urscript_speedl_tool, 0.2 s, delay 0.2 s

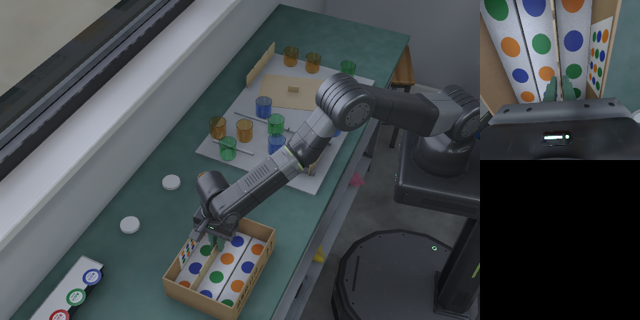R -76 1192 824, -1 100 -1, -90 0 44, 12. Base. Camera 2066, -1 72 69, 100 1 0

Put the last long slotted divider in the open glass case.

speedl(in_tool([-0.004, 0.001, 0.002, 0.00, 0.00, 0.00]), a=5)
rq_move(228)
set_base([0.000, 0.000, 0.00])
